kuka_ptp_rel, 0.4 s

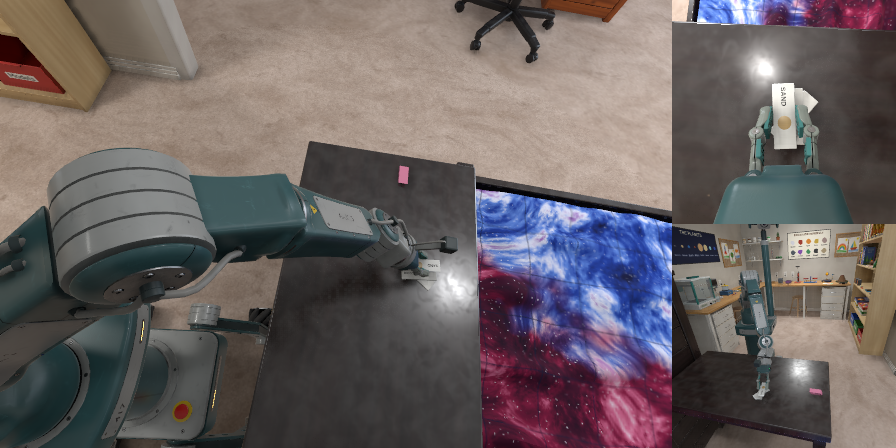R joints -26 55 87 -90 16 -70, 663 255 41, 66 1 -76, 1 -100 -1, 25. Camera 447 49 696, 4 40 -92, 100 4 7

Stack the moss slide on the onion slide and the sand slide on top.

PTP_REL {A1 0.97, A2 1.31, A3 0.55, A4 -7.51, A5 -0.40, A6 6.99}
GRIP(0.0)
